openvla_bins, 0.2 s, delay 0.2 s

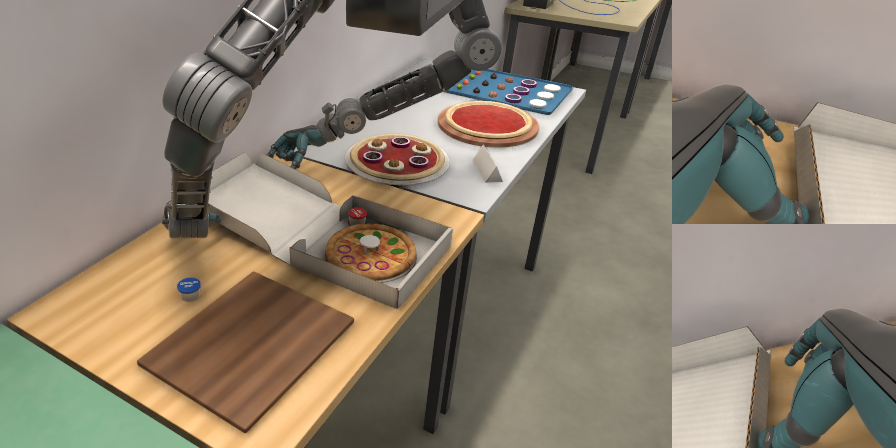R -146 -156 1592, -53 83 -17, -71 -33 62, 48, tips 12 4 124, 15 91 125, 6 43 74, -10 41 66. L -307 -21 1390, 35 9 93, 92 14 -36, 47, tips 11 -5 124, 15 -91 126, 6 -44 74, -10 -41 66. Base. Camera 811, 0 -83 -55

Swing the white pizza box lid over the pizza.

131 122 122 123 126 130 131 129 128 128 128 128 128 128 128 128 128 128 128 131 122 122 130 129 126 136 128 128 128 128 128 128 128 128 128 128 128 128 128 128 128
